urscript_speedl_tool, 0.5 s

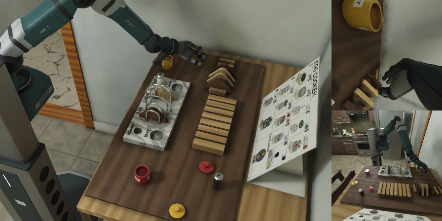R 144 964 1181, 79 55 -28, 34 0 94, 21, tips 15 29 125, 22 64 125, 4 64 125. Base. Camera 1066, 0 73 68, 100 0 0

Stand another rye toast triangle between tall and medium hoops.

speedl(in_tool([-0.001, 0.068, 0.101, 0.01, -0.02, -0.01]), a=5)
rq_move(200)
set_thumb([0.000, 0.000, 0.000])
set_index([0.000, 0.000, 0.000])
set_middle([0.000, 0.000, 0.000])
set_base([0.000, 0.000, 0.000])
